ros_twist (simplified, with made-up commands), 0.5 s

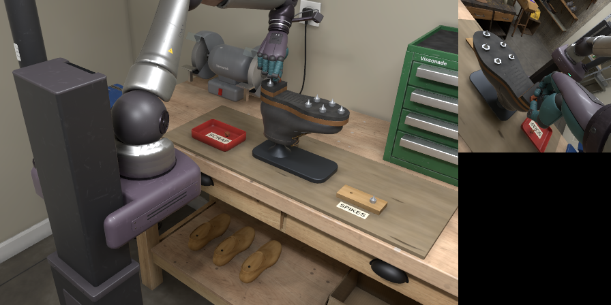R 561 6 237, -1 0 -100, -92 -40 1, 3, tips 18 33 106, 18 59 108, 6 43 73, -10 40 65, -21 39 59. Base. Camera -453 -669 727, 66 55 -51, 65 -76 1

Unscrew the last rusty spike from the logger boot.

twist: {linear: {x: -0.003, y: -0.008, z: 0.001}, angular: {x: 0.01, y: 0.00, z: 1.98}}
gripper: {position: 0.000}
thumb: {thumb_x: 0.000, thumb_y: 0.005, thumb_z: -0.001}
index: {index_x: 0.002, index_y: -0.006, index_z: -0.002}
middle: {middle_x: 0.001, middle_y: 0.000, middle_z: -0.009}
ring: {ring_x: 0.000, ring_y: 0.002, ring_z: -0.005}
little: {little_x: -0.001, little_y: 0.003, little_z: -0.005}
cmd_vel: {linear: {x: 0.000, y: 0.000}, angular: {z: 0.000}}
